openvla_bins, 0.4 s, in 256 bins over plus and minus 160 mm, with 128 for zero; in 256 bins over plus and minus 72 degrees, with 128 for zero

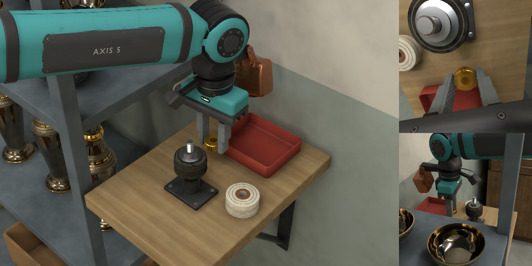R 25 14 993, 0 77 64, -79 -39 48, 32. Camera 708, -1 -77 -64

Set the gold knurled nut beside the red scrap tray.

128 143 141 128 129 129 53
